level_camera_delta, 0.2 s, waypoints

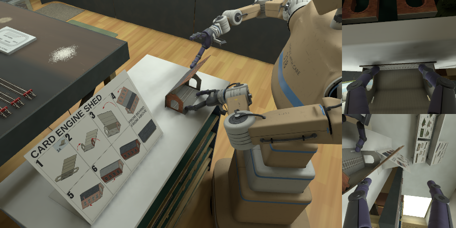R 88 603 935, -61 11 -79, -6 -99 -9, 126, tips 0 -72 147, 0 74 147. L 96 793 839, -71 56 43, -52 -2 -85, 89, tips 0 53 146, 0 -53 146. Base. Camera 807, 0 72 69, 100 0 0

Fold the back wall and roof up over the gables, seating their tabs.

R511514492499500499500t500496498i500500500 L499508500501500498485t500496501i500501500 B500499500
